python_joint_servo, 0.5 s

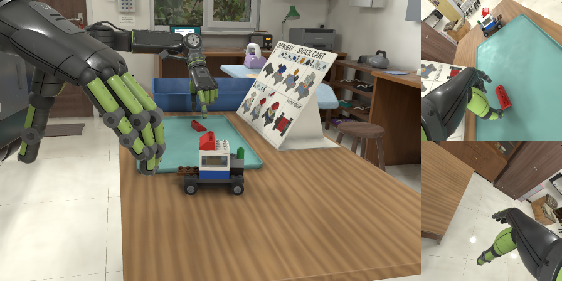R joints 143 88 -109 112 89 -86 23, 401 -422 1047, 1 0 -100, 100 0 1, 96, tips 15 -12 123, 21 106 124, 4 106 125, -13 107 122, -28 104 102. L joints 93 78 -97 69 128 -78 -79, 442 493 861, 1 0 -100, -42 91 0, 51, tips 15 -1 124, 15 -92 126, 6 -43 74, -10 -40 66, -21 -39 60. Torso joints 311. Base. Camera 528 -783 1180, -4 95 -31, 100 4 2
right.servo_j([2.489, 1.534, -1.903, 1.947, 1.553, -1.503, 0.410])
right.gripper.move(0.096)
right.move_thumb(0.015, -0.012, 0.123)
right.move_index(0.021, 0.106, 0.124)
right.move_middle(0.004, 0.106, 0.125)
right.move_ring(-0.013, 0.107, 0.122)
right.move_little(-0.028, 0.104, 0.102)
left.servo_j([1.626, 1.365, -1.685, 1.201, 2.240, -1.359, -1.387])
left.gripper.move(0.051)
left.move_thumb(0.015, -0.001, 0.124)
left.move_index(0.015, -0.092, 0.126)
left.move_middle(0.006, -0.043, 0.074)
left.move_ring(-0.010, -0.040, 0.066)
left.move_little(-0.021, -0.039, 0.060)
torso.move(0.311)
base.move(0.000, 0.000, 0.000)

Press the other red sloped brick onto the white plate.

left.servo_j([1.542, 1.355, -1.695, 1.190, 2.273, -1.289, -1.446])
left.gripper.move(0.052)
left.move_index(0.016, -0.092, 0.126)
left.move_little(-0.022, -0.039, 0.059)
